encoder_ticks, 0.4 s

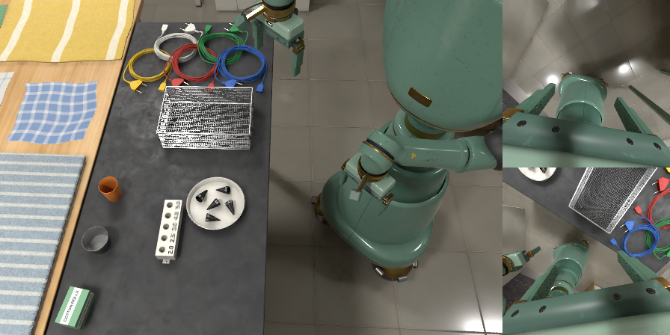R joints 70 63 -59 129 135 -131 111, 356 -270 1093, 0 0 -100, 0 -100 0, 110. L joints 13 -3 -37 96 53 -133 87, 346 36 824, 0 0 -100, 0 -100 0, 110. Torso joints 407. Camera 857 235 1774, -33 -41 -85, -74 67 -4
2844,2759,1377,3518,3582,557,3311,110,2199,2015,1631,3143,2645,531,3035,110,407

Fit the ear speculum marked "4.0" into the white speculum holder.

2968,2770,1359,3529,3711,505,3374,110,2195,2006,1638,3177,2650,492,3051,110,365
